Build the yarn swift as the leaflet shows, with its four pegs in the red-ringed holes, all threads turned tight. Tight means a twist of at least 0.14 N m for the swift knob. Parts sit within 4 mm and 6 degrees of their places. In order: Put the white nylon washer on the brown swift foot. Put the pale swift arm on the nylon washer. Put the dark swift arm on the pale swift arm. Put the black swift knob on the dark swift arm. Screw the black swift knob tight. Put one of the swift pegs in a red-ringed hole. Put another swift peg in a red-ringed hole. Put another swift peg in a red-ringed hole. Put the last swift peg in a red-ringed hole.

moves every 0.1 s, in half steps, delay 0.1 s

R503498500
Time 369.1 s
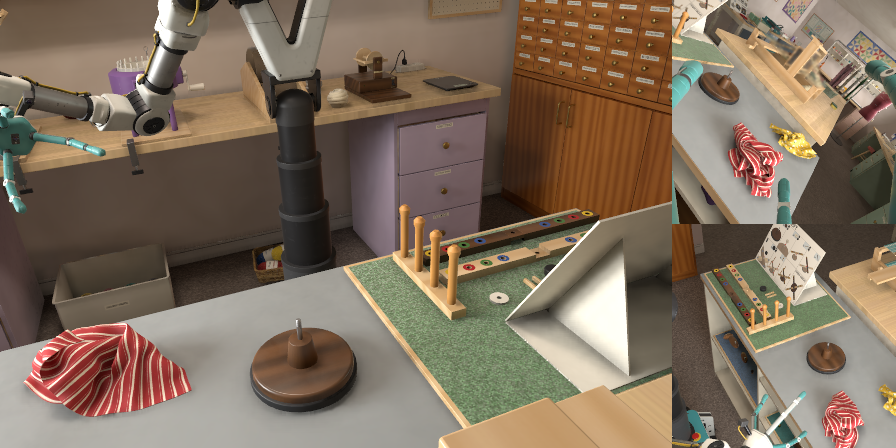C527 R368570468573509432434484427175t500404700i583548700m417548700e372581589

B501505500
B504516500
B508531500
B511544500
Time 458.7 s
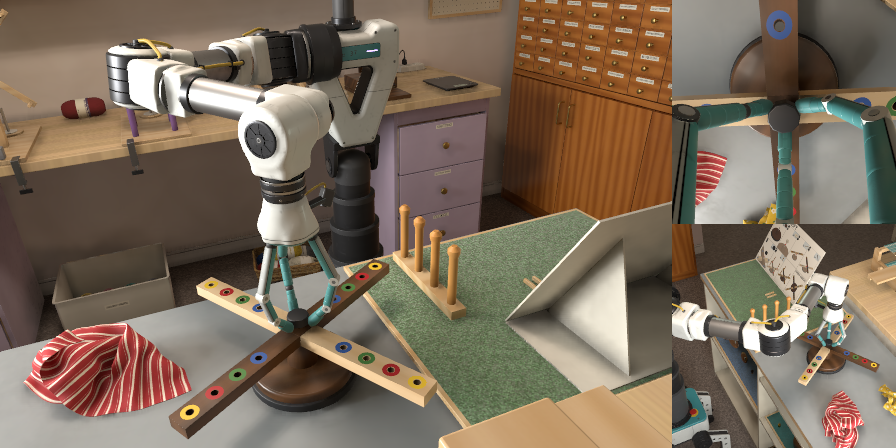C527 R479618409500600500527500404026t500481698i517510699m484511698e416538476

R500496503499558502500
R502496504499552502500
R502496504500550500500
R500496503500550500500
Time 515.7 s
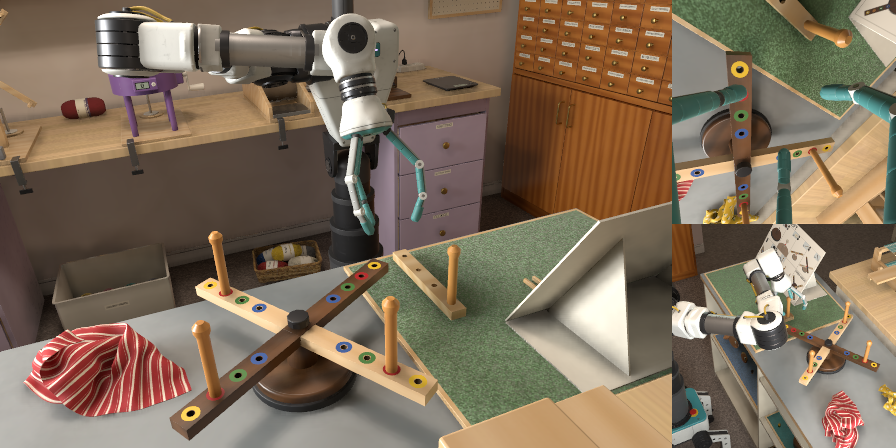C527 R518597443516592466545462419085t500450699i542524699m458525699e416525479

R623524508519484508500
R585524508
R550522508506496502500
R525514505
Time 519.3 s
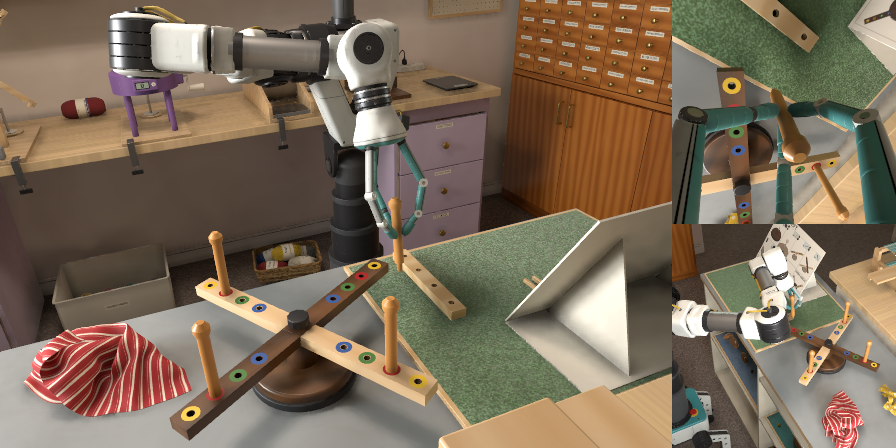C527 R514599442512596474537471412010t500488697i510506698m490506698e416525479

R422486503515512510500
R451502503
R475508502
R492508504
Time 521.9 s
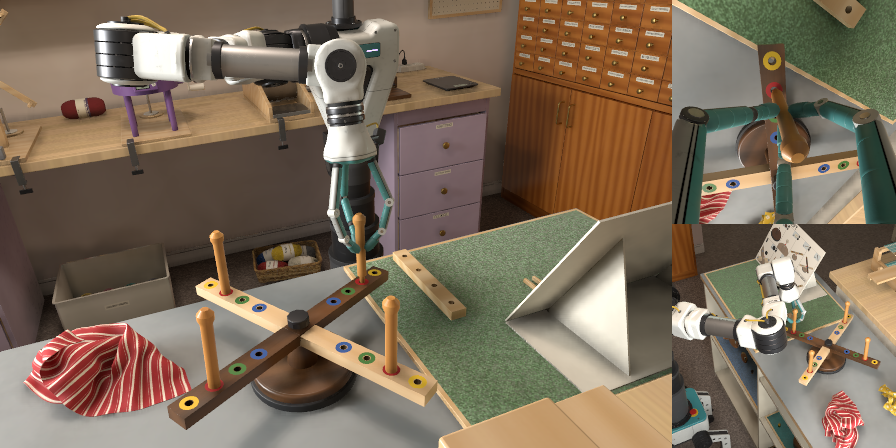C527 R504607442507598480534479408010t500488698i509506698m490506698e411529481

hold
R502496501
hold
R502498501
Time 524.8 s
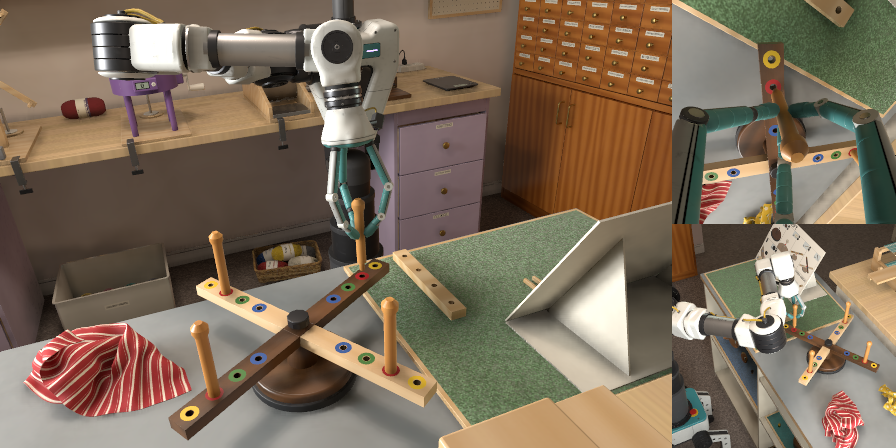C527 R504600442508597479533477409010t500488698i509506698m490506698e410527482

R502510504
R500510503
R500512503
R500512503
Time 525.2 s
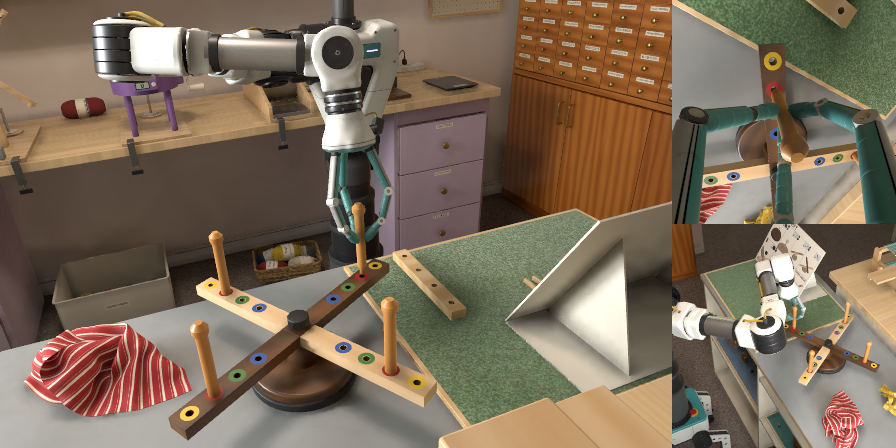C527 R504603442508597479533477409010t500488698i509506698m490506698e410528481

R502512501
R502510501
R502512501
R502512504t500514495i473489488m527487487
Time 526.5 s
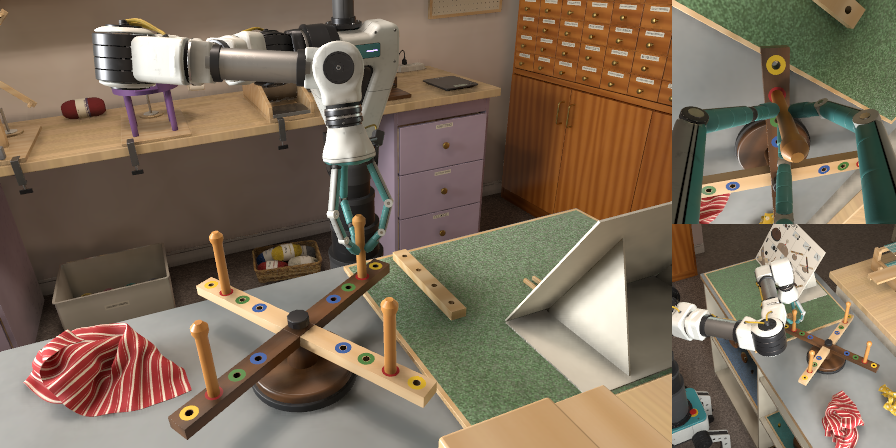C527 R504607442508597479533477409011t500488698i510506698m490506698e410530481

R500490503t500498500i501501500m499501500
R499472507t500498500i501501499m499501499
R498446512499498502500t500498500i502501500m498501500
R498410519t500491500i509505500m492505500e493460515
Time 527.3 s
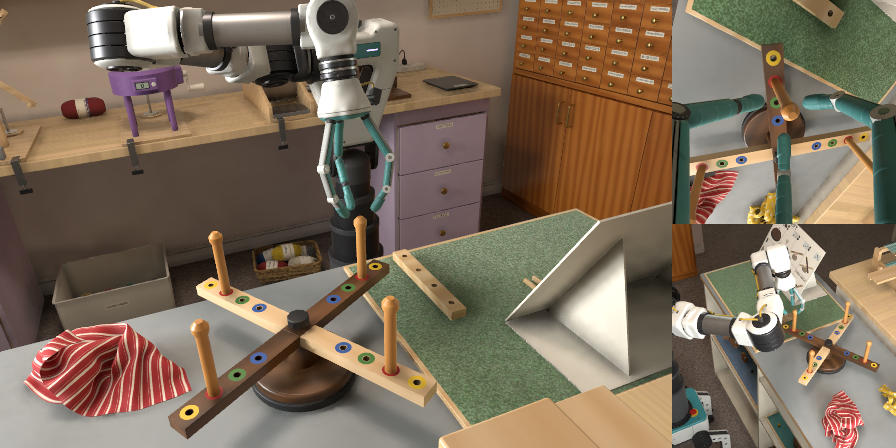C527 R503585447510596475526474407057t500464699i530518700m470517700e407521485

R498404558486536483500t500486500i513507500m487508500
R500430544490526487500
R500450528t500497500e483482520
R500468516498508496500
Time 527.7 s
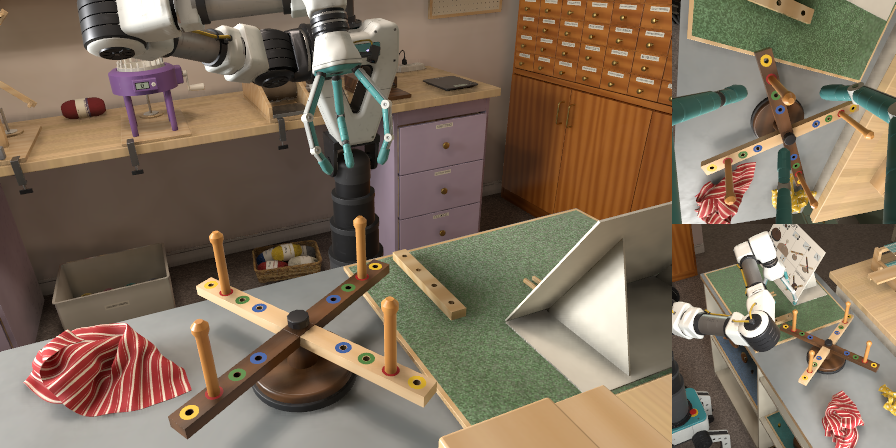C527 R502572454513594467508466406086t500450699i542524699m457525700e404517489

hold
hold
hold
hold
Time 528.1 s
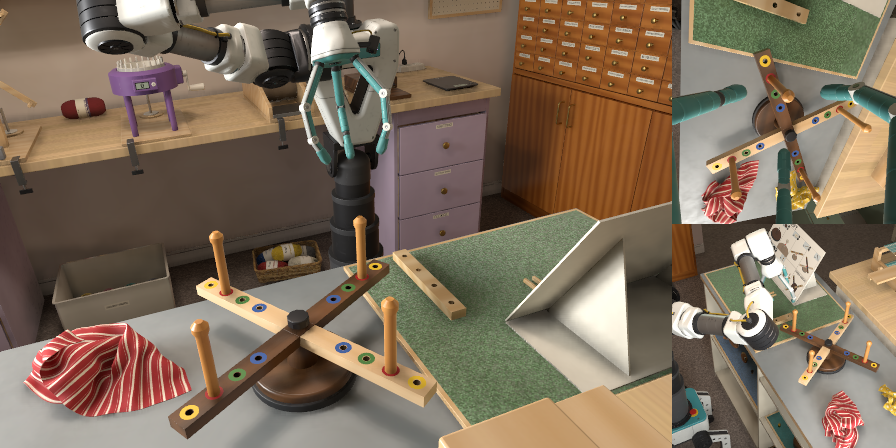C527 R502570455513594467507466406086t500450699i543525699m457525700e404516490

hold
hold
hold
hold
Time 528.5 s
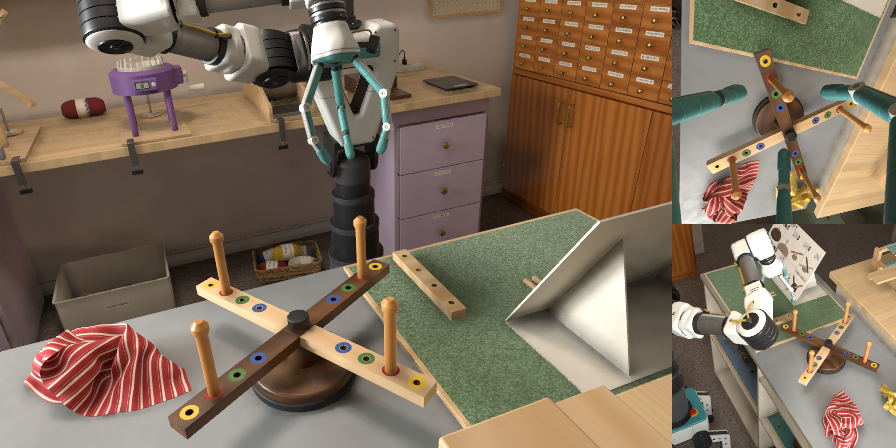C527 R502570455513594467507466406086t500450699i543525699m457525700e404516490

hold
hold
hold
hold
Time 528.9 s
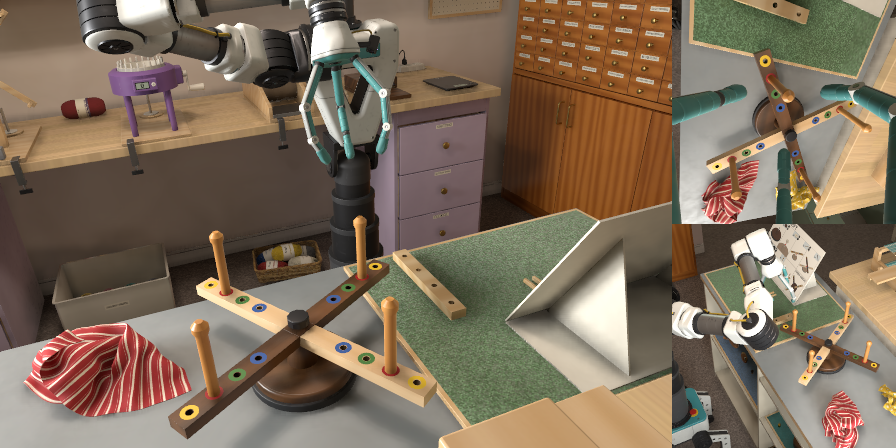C527 R502570455513594467507466406086t500450699i543525699m457525700e404516490

done
